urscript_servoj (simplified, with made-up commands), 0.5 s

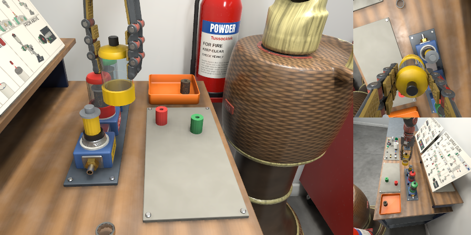R joints -23 13 23 91 1 53 -42, 558 229 1080, 0 1 -100, 90 -43 -1, 52. Torso joints 267. Camera 580 672 1242, -25 -81 -53, -96 27 3
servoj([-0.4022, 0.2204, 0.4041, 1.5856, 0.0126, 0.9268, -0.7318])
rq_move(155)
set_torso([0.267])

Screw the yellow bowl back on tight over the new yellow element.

servoj([-0.3521, 0.3276, 0.3747, 1.4639, 0.0064, 0.9671, -1.0232])
rq_move(176)
